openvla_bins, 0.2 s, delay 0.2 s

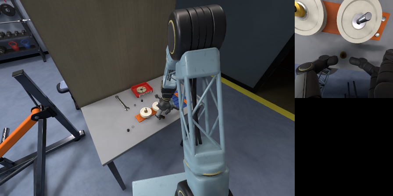R 127 133 961, 0 73 69, 77 -44 46, 30, tips 0 -28 158, 30 122 159, 0 25 160, -30 124 157. Camera 788, 0 -73 -69

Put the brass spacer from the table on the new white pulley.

128 129 129 128 128 128 50 128 128 128 128 128 128 128 128 128 128 128 128
